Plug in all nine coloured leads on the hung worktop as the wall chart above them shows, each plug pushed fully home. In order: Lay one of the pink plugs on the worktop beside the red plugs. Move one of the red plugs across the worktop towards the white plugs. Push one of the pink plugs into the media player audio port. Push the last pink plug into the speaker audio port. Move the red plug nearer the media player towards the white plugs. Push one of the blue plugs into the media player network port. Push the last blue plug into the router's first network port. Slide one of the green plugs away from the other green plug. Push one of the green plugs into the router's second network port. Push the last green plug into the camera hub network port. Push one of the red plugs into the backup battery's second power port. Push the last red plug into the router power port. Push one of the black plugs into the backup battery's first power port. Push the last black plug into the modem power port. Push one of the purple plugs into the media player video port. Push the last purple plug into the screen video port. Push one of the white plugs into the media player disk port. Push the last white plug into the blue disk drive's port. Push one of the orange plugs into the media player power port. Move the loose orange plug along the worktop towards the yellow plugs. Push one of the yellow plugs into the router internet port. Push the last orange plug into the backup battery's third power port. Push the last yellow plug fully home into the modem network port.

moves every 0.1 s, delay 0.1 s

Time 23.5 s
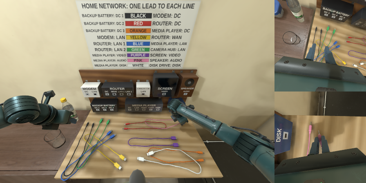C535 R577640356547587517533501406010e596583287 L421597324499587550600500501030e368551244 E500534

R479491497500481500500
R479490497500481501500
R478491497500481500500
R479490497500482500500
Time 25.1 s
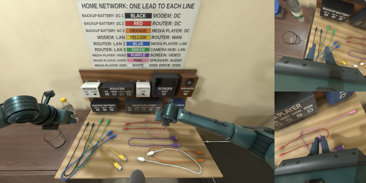C535 R539626349506586550599500489010e603577286 L421597324499587550600500501030e368551244 E500534

R477504497500481500500
R477505497500481500500e498497503
R477506497500481500500e497497504
R477507496500481500500e496499504
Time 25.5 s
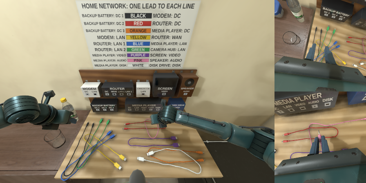C535 R530628347492586550599500517010e602577287 L421597324499587550600500501030e368551244 E500534

R477508496500481501500
R477507496500481501500
R477507496500481500500
R477507496500481500500
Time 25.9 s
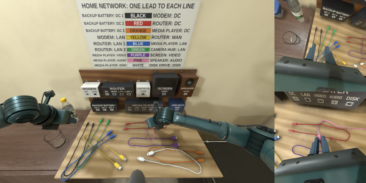C535 R520631346478586546590500544010e600577289 L421597324499587550600500501030e368551244 E500534

R477508496500481500500
R478508496500481500500
R478507495500481500500
R478507495500481500500
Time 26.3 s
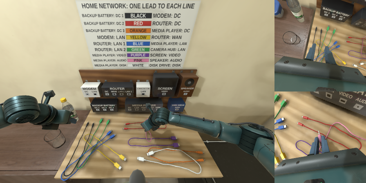C535 R510634344466586538574500567010e596577291 L421597324499587550600500501030e368551244 E500534

R477507495500481500500
R478507495500482500500e486497509
R478507495500481500500
R478507495500481500500
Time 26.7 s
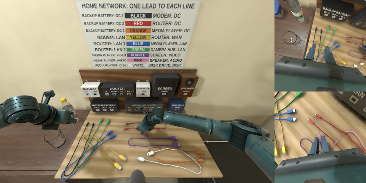C535 R501637341457586527553500585010e591577294 L421597324499587550600500501030e368551244 E500534

R479508495500481500500
R479508495500481500500
R479508495500481500500
R480510495500483500500
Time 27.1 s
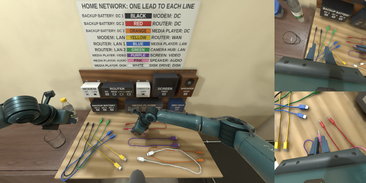C535 R491641339451586514527500596010e583577298 L421597324499587550600500501030e368551244 E500534

R482513496500487500500
R488513497500492500500
R494511499
R498507500
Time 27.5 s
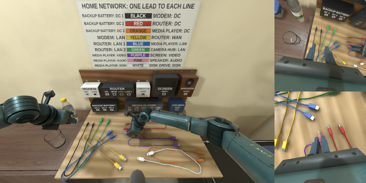C535 R484645338450586504508500600010e575580299 L421597324499587550600500501030e368551244 E500534

R499503500
hold
hold
R500500500500500500512
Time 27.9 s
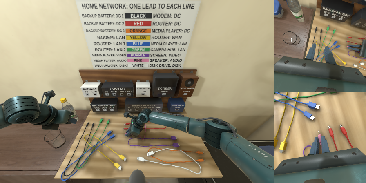C535 R484647338450586504507500600010e574581299 L421597324499587550600500501030e368551244 E500534

hold
hold
hold
R501497500
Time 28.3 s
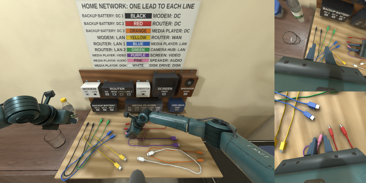C535 R483647338450586504507500600022e574581299 L421597324499587550600500501030e368551244 E500534

R501491500
R500481503500499500500
R499471507500497500500e501484508
R498469519500493500500
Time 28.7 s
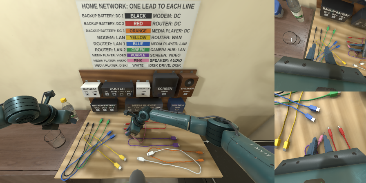C535 R484642338449586503506500600022e575579299 L421597324499587550600500501030e368551244 E500534

R498475535500488499500
R497488541500485499503
R497506536500487500500
R499516524500491500500
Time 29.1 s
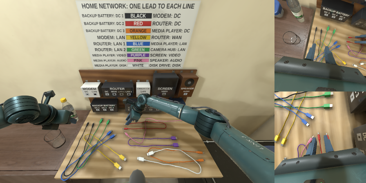C535 R483634352450587495489500599025e566573304 L421597324499587550600500501030e368551243 E500534

R500517512500495500500
R500512505
R500507502
hold
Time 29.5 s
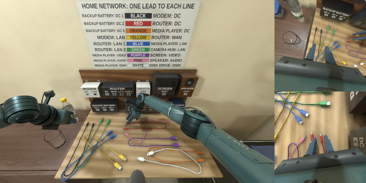C535 R482639357451586491482500598025e553574303 L421597324499587550600500501030e368551244 E500534

hold
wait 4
R500501500500500500497
R501503500
R501505500
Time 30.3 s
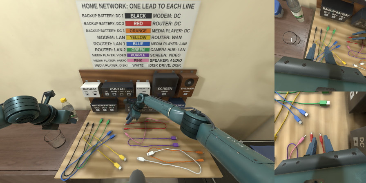C535 R483640358451587491483500598025e552574303 L421597324499587550600500501030e368551244 E500534

R501506500
R501506500
R501506500
R500506501
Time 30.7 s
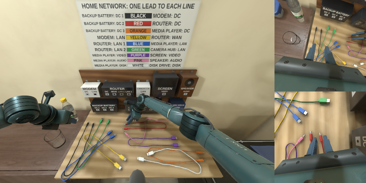C535 R483642358451587491483500599022e551575303 L421597324499587550600500501030e368551244 E500534

R500506500
R500506500
R501506500
R500506500
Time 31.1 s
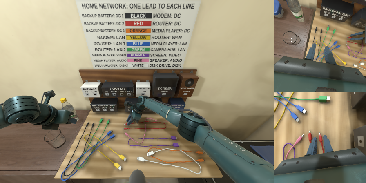C535 R483645358451587491483500598022e550576302 L421597324499587550600500501030e368551244 E500534

R500506500
R500506500
R499505500
R500506500
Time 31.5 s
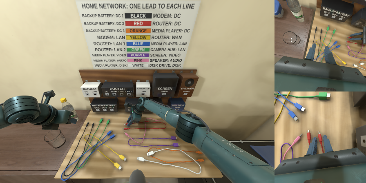C535 R483647358451587491483500598022e548577301 L421597324499587550600500501030e368551244 E500534

R500500500
hold
hold
hold
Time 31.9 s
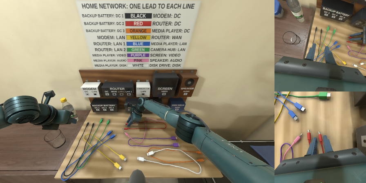C535 R483647358451587491483500598022e548577301 L421597324499587550600500501030e368551243 E500534

hold
hold
R499501501
R499502501500501500478
hold
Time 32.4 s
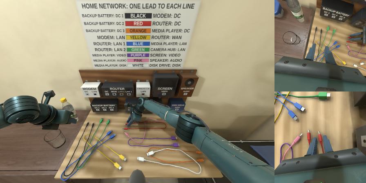C535 R483647358451587491483500598021e547577302 L421597324499587550600500501030e368551244 E500534

R499502500500500500500
hold
hold
hold
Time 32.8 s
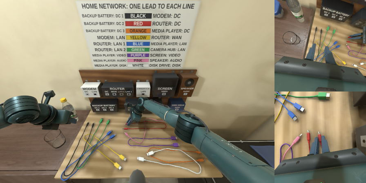C535 R483647358451587492483500599010e547577302 L421597324499587550600500501030e368551244 E500534

R500497499
R502490498500501500500
R509481495500503500500
R516475490500505500500
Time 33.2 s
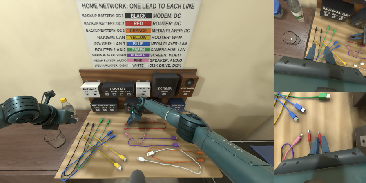C535 R483646357451587492484500599010e550577302 L421597324499587550600500501030e368551243 E500534

R523471485500507500500
R528466480500509500500
R531463478499509501500e560484493
R532462477499510501500
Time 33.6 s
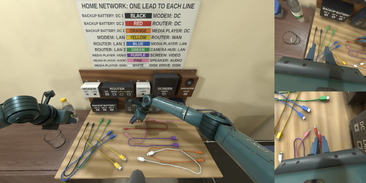C535 R492634352451587498494499600010e573574302 L421597324499587550600500501030e368551243 E500534

R531466475499510500500
R530470471499510500500
R527484464499511500500
R522500458500511500500
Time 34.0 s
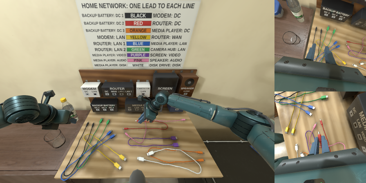C535 R505619341450587505509499600010e595567296 L421597324499587550600500501030e368551243 E500534

R513515455500511500500
R503524457499511500500
R490530464499511500500
R478534471500511500500
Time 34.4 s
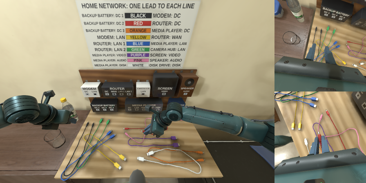C535 R511623323452586513525499597010e607569287 L421597324499587550600500501030e368551244 E500534

R469535479500511500500
R466534484500511500500
R471531489500509500500
R478526493500506500500
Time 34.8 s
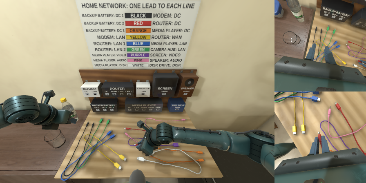C535 R500637313454587520540500591010e598582287 L421597324499587550600500501030e368551244 E500534

R487520498500503500500
R493514500
R498508501
hold
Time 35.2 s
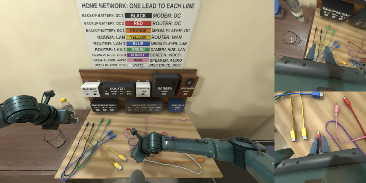C535 R493646311456587523546500589010e591589286 L421597324499587550600500501030e368551244 E500534

hold
hold
R500501500500500500512
hold
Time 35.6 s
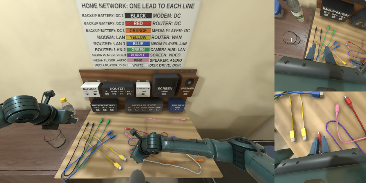C535 R493647311455586523545500589010e591589286 L421597324499587550600500501030e368551244 E500534

hold
R499501499500500500500
R499499499
R500495499
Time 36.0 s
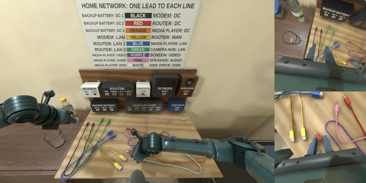C535 R493647312455586523546500589022e591589286 L421597324499587550600500501030e368551244 E500534

R499487501
R498476504500501500500e500488509
R495471512500504500500
R490473526500508500500
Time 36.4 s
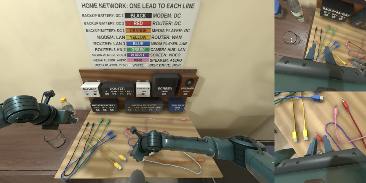C535 R493642312455586523546500589022e591587287 L421597324499587550600500501030e368551244 E500534

R486480539500512500503
R484489545500514500500
R485499542500513500500
R488510534500510500500
